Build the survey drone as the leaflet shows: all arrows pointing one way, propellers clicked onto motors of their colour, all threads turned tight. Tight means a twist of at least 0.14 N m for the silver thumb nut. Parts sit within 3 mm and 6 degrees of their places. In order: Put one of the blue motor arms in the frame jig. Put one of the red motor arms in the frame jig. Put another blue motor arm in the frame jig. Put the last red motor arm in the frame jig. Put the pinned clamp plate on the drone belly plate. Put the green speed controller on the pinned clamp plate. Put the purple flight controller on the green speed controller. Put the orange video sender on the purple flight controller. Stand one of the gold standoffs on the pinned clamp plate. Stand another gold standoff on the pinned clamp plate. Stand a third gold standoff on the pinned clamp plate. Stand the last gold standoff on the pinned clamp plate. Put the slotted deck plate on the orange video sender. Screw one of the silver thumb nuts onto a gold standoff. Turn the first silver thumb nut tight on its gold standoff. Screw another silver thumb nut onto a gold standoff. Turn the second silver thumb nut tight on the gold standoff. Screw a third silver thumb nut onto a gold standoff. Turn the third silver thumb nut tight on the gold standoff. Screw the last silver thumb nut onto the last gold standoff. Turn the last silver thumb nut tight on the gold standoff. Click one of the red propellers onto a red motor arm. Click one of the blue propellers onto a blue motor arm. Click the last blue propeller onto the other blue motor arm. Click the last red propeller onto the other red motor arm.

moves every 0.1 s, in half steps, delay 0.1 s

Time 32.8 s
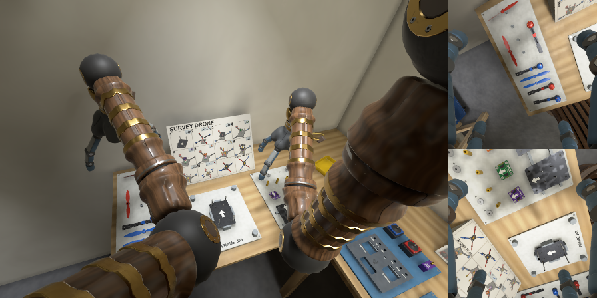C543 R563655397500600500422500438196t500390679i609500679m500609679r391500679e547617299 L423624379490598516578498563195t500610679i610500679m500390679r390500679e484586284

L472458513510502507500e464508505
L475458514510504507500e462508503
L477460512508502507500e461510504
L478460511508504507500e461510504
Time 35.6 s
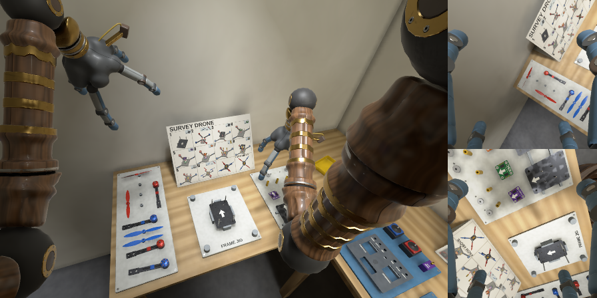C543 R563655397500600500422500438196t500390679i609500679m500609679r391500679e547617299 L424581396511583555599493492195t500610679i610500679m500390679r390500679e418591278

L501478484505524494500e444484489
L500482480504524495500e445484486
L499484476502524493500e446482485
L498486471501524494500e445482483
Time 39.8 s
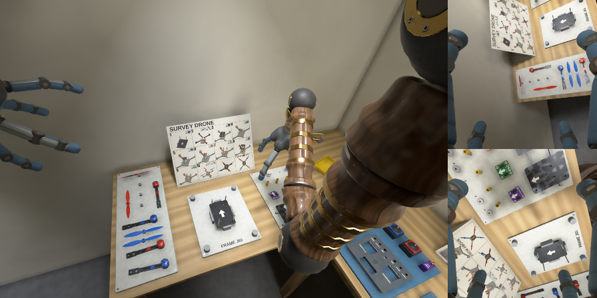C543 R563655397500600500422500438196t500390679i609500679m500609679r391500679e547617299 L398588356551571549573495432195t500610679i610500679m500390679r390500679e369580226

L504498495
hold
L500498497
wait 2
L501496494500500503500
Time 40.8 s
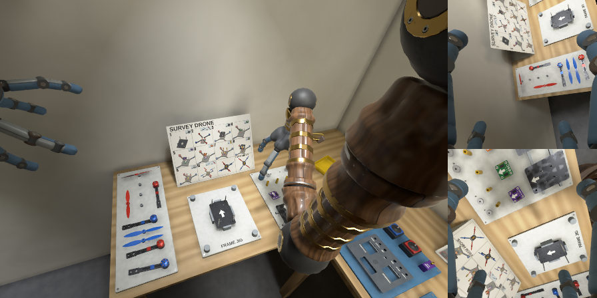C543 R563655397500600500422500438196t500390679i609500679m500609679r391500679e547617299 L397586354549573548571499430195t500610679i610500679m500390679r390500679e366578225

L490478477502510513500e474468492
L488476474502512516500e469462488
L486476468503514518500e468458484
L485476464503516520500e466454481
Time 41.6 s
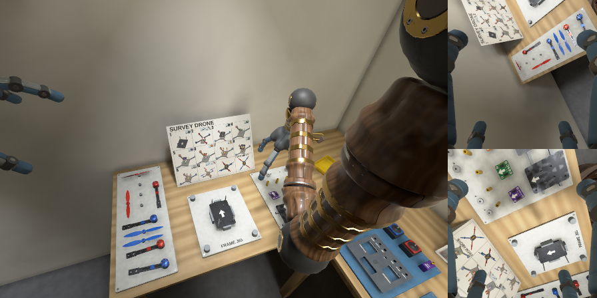C543 R563655397500600500422500438196t500390679i609500679m500609679r391500679e547617299 L390577339535584541551520416195t500610679i610500679m500390679r390500679e353558214

L487484442495522524500e467432470
L486486438492522523500e469428468
L485488436492522523500e472426466
L487492435491522522500e476428465
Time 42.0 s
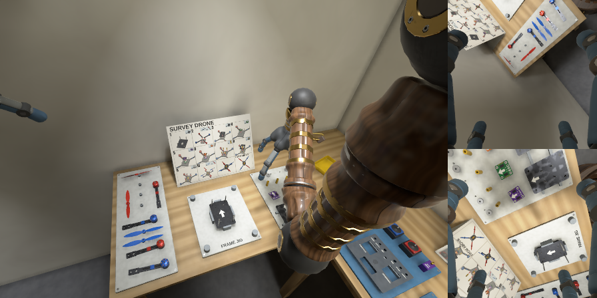C543 R562655397500600500422500438196t500390679i609500679m500609679r391500679e547617299 L385575326525591533532524408195t500610679i610500679m500390679r390500679e346543206

L489494431490520520500e481428464
L490494430487520520500e482426463
L490496430487520520500e486426465
L490498430488518517500e493432470
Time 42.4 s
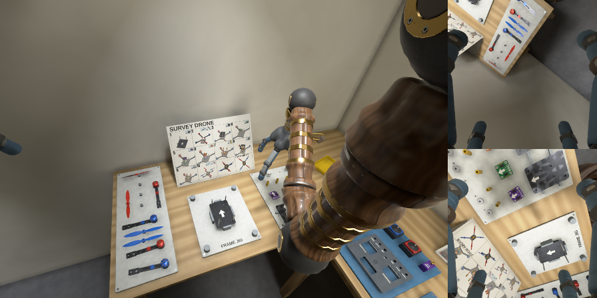C543 R562655397500600500422500438196t500390679i609500679m500609679r391500679e547617299 L382574310515596522513520403195t500610679i610500679m500390679r390500679e343527197

L491498432485518514500e495440474
L491498434485516514500e496440475
L492500439487514512500e499442476
L495500444487514510500e501448482
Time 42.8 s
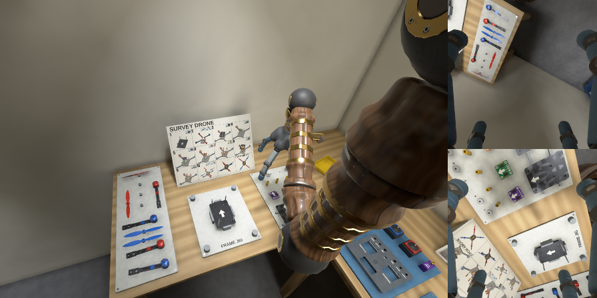C543 R562655397500600500422500438196t500390679i609500679m500609679r391500679e547617299 L379575295506599511499511401195t500610679i610500679m500390679r390500679e342514189

L497498450488512507500e501450484
Re500502503 L498498454488510507500e502460486
L498498461489508506500e501470492
L500498470494506505500e502474493
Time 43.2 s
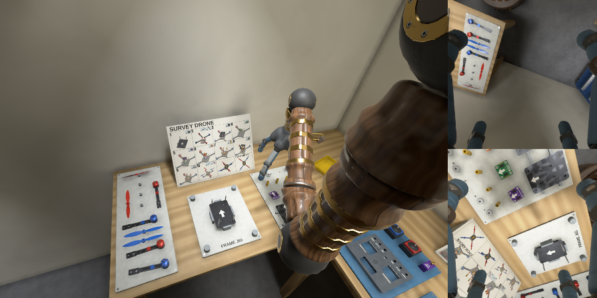C543 R562655397500600500422500438196t500390679i609500679m500609679r391500679e547616299 L378575285502600503491503400195t500610679i610500679m500390679r390500679e343505185

L500500477495504504500e502482496
L502498486e501490502
L502498493497500500500e499496506
hold
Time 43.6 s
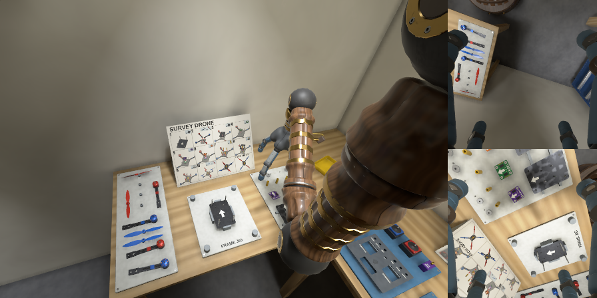C543 R562655397500600500422500438196t500390679i609500679m500609679r391500679e547616299 L378575281500600500489500401195t500610679i610500679m500390679r390500679e343502183

hold
L504500499
hold
hold
hold
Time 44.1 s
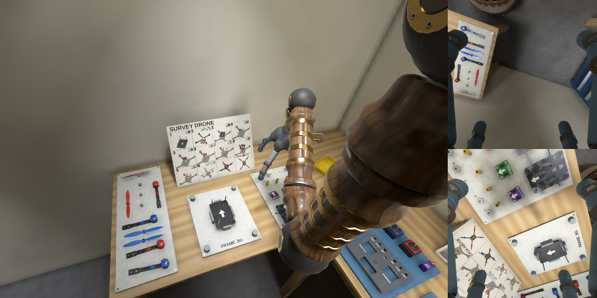C543 R562655397500600500422500438196t500390679i609500679m500609679r391500679e547616299 L378575282500600500489500401195t500610679i610500679m500390679r390500679e343502184

L504498499
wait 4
R498498501501500502500
R495494506502502503500
R490490510504504505500
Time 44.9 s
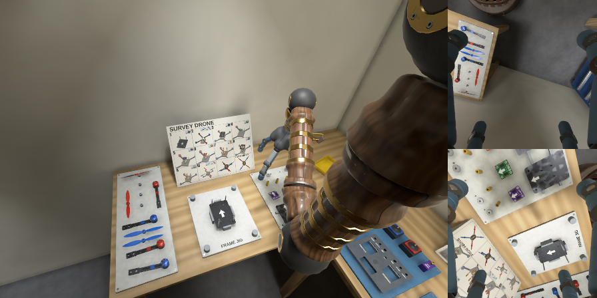C543 R562655397499600500422500438196t500390679i609500679m500609679r391500679e547616299 L378575282500600500489500401195t500610679i610500679m500390679r390500679e343502184

R485488514504504505500
R480486517505506506500
R476482521507506510500
R472478523508506511500
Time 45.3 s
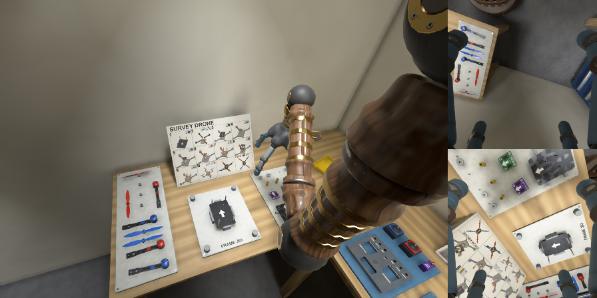C543 R557652401495600504419498441196t500390679i609500679m500609679r391500679e547616301 L378575282500600500489500401195t500610679i610500679m500390679r390500679e343502184

R468474524507508512500
R465472526507510512500e506502521
R463468528508510514500e507502520
R458460531509512518500e510500523
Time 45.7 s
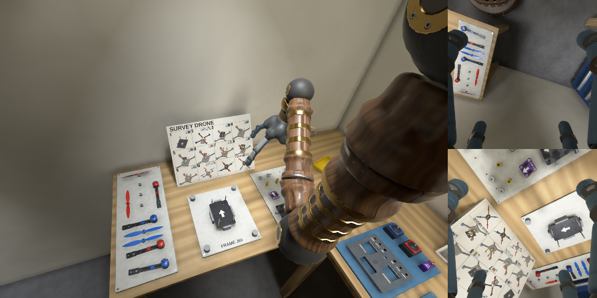C543 R550647407487599509416495446196t500390679i609500679m500609679r391500679e548616305 L378575282500600500489500401195t500610679i610500679m500390679r390500679e343503184

R459458528509510518500e510496523
R461460524506510518500e510496520
R460458523504510519500e513494520
R460456520504510519500e514496519
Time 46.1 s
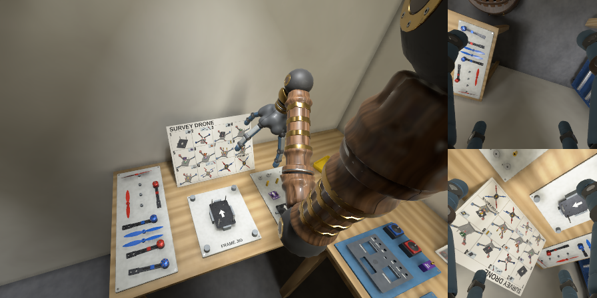C543 R539637413476596516413486453196t500390679i609500679m500609679r391500679e550615309 L378575282500600500489500401195t500610679i610500679m500390679r390500679e343502184

R460454517504510519500e516496518
R461454514503510520500e517496520
R463456510500508520500e519494518
R464458505499508518500e522494516
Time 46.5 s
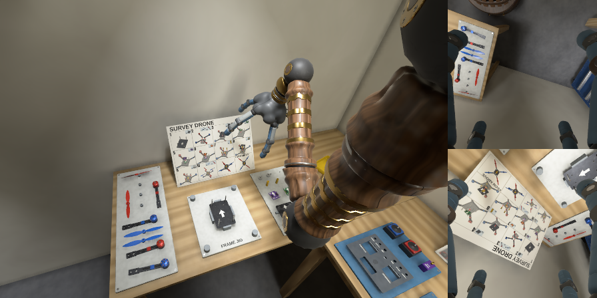C543 R530627417464591521412475459196t500390679i609500679m500609679r391500679e553614313 L378575282500600500489500401195t500610679i610500679m500390679r390500679e343502184

R468458501499508518500e525494516
R473460498496506518500e526494515
R475464494495504516500e528494514
R476468491494504515500e530494513
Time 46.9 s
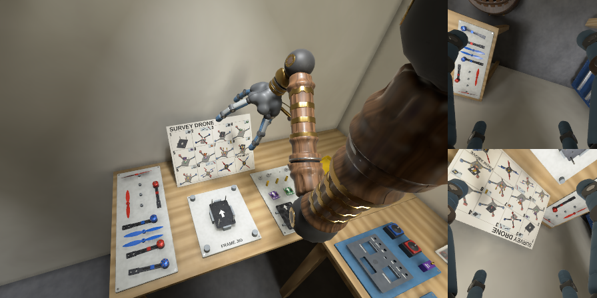C543 R522618418454586521414463465196t500390679i609500679m500609679r391500679e559613315 L378575282500600500489500401195t500610679i610500679m500390679r390500679e343502184

R478470487494504515500e529494508
R481472484492504513500e528494507
R484478482490502513500e529494506
R484482479490502513500e528494504
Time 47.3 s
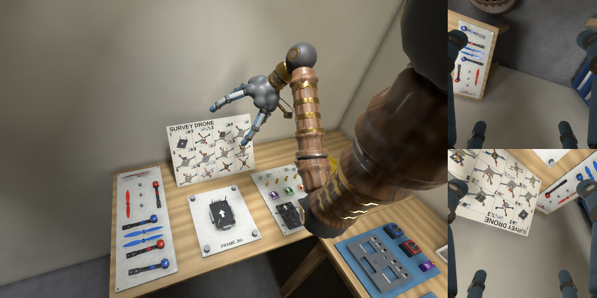C543 R516612415447583518417453470196t500390679i609500679m500609679r391500679e565612317 L378575282500600500489500401195t500610679i610500679m500390679r390500679e343502184

R489484478490502510500e527494502
R490486477489502508500e527494502
R490490477490502507500e526494501
R492492479490502507500e523496500
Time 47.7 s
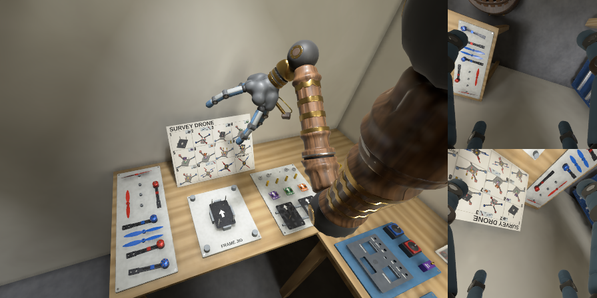C543 R513609410441580513420445476196t500390679i609500679m500609679r391500679e570611316 L378575282500600500489500401195t500610679i610500679m500390679r390500679e343502184

R494492479490502507500e520496500
R496494481492500506500e518494501
R498496484494500505500e516494501
R499498488494500502500e511496502
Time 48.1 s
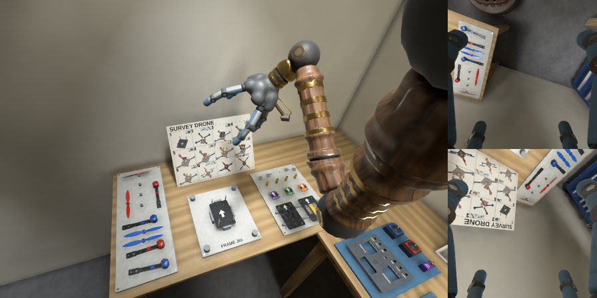C543 R511607406438578508422440481196t500390679i609500679m500609679r391500679e573611315 L378575282500600500489500401195t500610679i610500679m500390679r390500679e343502184

R498498491496500501500e508496504
R501498494498500501500e507498502
hold
hold
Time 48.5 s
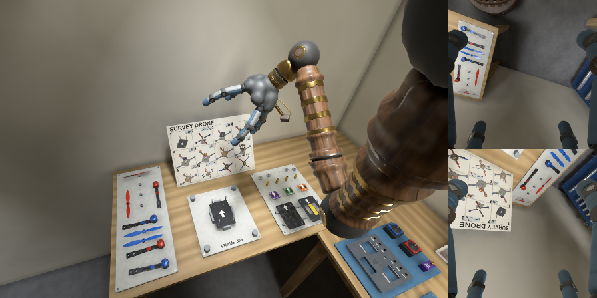C543 R510607404437578507422439483196t500390679i609500679m500609679r391500679e574610315 L378575282500600500489500401195t500610679i610500679m500390679r390500679e343502184

hold
hold
hold
R505498496
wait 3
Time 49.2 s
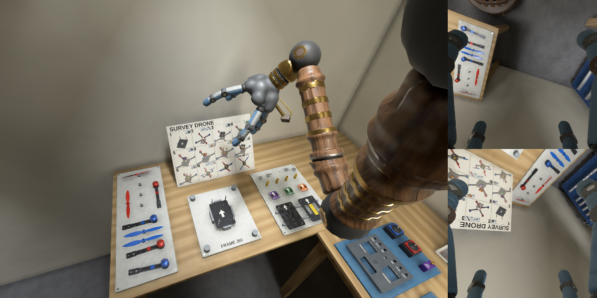C543 R511607404437578507423439483196t500390679i609500679m500609679r391500679e574610315 L378575282500600500489500401195t500610679i610500679m500390679r390500679e343502184

hold
R502498499
R502496499
R502494499
R500494500499500498500
R500492500500500497500e522490516
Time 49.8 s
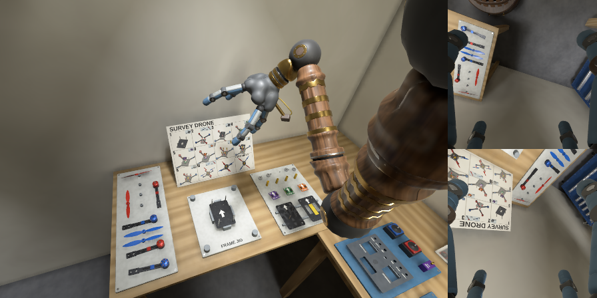C543 R511606404438578506422440483196t500390679i609500679m500609679r391500679e575610316 L378575282500600500489500401195t500610679i610500679m500390679r390500679e343502184

R500490500500500497500e526488518
R498488501500500497500e524486519
R498486501500500497500e524484522
R498484501499500496500e528482524
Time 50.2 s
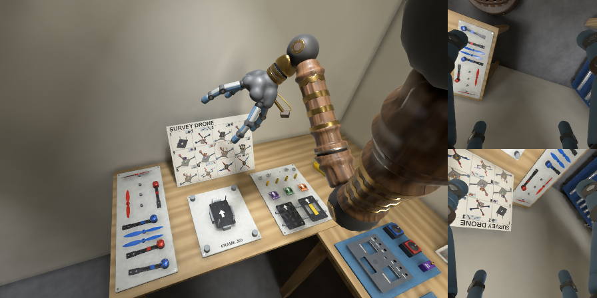C543 R510604405440580507420442483196t500390679i609500679m500609679r391500679e581607320 L378575282500600500489500401195t500610679i610500679m500390679r390500679e343502184

R496484501499498496500e530480527
R494482499499498496500e533478530
R494482499499500496500e536476531
R494482499499500496500e536472531
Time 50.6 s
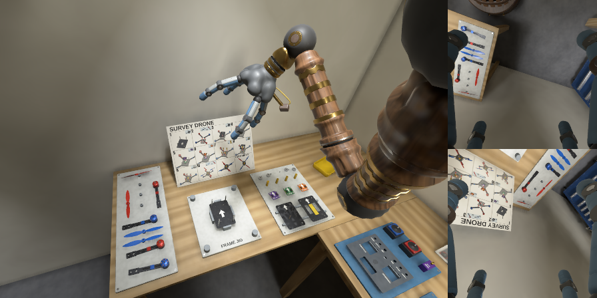C543 R508600405444582506418445483196t500390679i609500679m500609679r391500679e588602326 L378575282500600500489500401195t500610679i610500679m500390679r390500679e343503184

R493480498499500496500e535468534
R492480496500500493500e536466538
R492482496500500493500e537462540
R492480493498500494500e537458540
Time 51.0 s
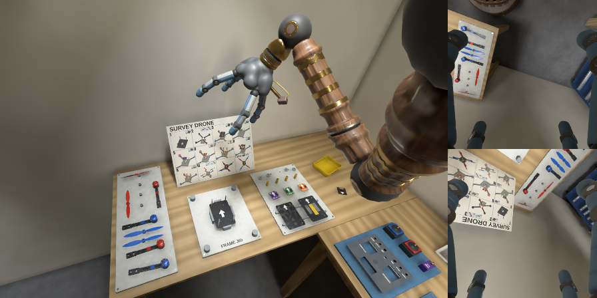C543 R507596405448585505415450484196t500390679i609500679m500609679r391500679e596595333 L378575282500600500489500401195t500610679i610500679m500390679r390500679e343503184

R491480492498500494500e536456541
R491482492498500491500e534454542
R492484489498500491500e532450543
R493484488497500492500e532446543
